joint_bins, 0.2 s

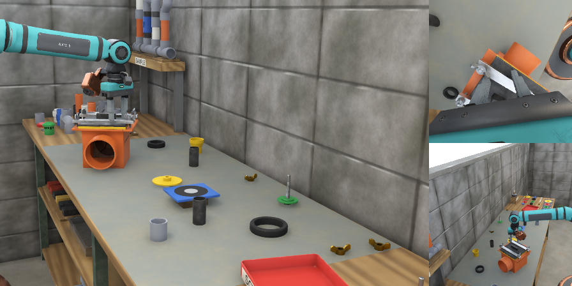R joints -31 4 94 0 81 -104, 614 325 189, 1 0 -100, -72 -70 0, 46. Camera 781 -1529 547, 9 97 -24, 100 -9 2

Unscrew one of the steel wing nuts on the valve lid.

133 126 130 128 128 123 106
